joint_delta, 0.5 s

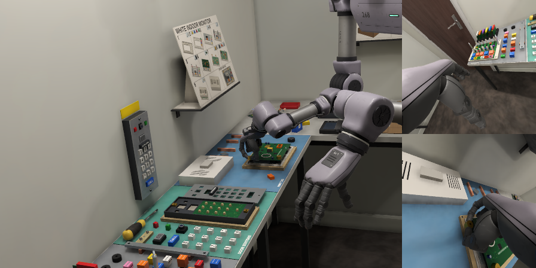R joints -2 -3 81 -40 -78 93, 386 -354 43, 0 0 -100, 9 -100 0, 4, tips 15 32 108, 22 58 110, 5 45 63, -12 42 56, -28 39 51. L joints 22 23 85 23 -71 -2, 593 425 223, 0 0 -100, -100 0 0, 96, tips 15 12 123, 26 -105 124, 5 -106 125, -16 -106 122, -40 -102 103. Torso joints 674. Base. Camera 1113 1197 706, -31 -90 -30, -93 36 -11

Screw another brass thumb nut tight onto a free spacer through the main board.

R386531617545627320496t501508497i499491495m500500500r500500500l500500500 L500500500499500500500 B500500500
